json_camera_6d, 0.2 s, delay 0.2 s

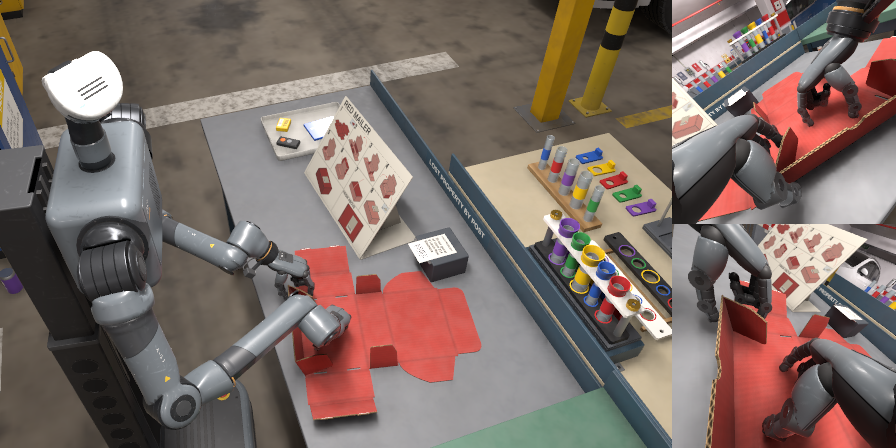R -25 283 1594, -15 64 76, 51 -60 61, 44, tips 17 5 123, 27 87 125, 6 44 75, -13 40 67. L -103 185 1648, 8 79 61, -99 11 -1, 27, tips 17 -16 123, 26 -75 125, 6 -44 75, -13 -40 66. Base. Camera 1353, 0 -70 -71
{"right": {"position": [-0.025, 0.283, 1.594], "rotation": [-0.845, -0.481, 0.234, 0.513, -0.603, 0.611], "gripper": 0.044, "thumb": [0.017, 0.005, 0.123], "index": [0.027, 0.087, 0.125], "middle": [0.006, 0.044, 0.075], "ring": [-0.013, 0.040, 0.067]}, "left": {"position": [-0.103, 0.185, 1.648], "rotation": [0.077, 0.606, -0.791, -0.994, 0.112, -0.011], "gripper": 0.027, "thumb": [0.017, -0.016, 0.123], "index": [0.026, -0.075, 0.125], "middle": [0.006, -0.044, 0.075], "ring": [-0.013, -0.040, 0.066]}, "base": [0.000, 0.000, 0.000]}

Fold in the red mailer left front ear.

{"right": {"position": [-0.026, 0.292, 1.601], "rotation": [-0.842, -0.486, 0.236, 0.513, -0.583, 0.630], "gripper": 0.050, "thumb": [0.018, 0.003, 0.124], "index": [0.028, 0.094, 0.125], "middle": [0.006, 0.044, 0.075], "ring": [-0.013, 0.041, 0.066]}, "left": {"position": [-0.102, 0.196, 1.638], "rotation": [0.082, 0.608, -0.789, -0.993, 0.115, -0.014], "gripper": 0.000, "thumb": [0.019, -0.038, 0.119], "index": [0.025, -0.055, 0.120], "middle": [0.006, -0.044, 0.072], "ring": [-0.013, -0.040, 0.063]}, "base": [0.000, 0.000, 0.000]}
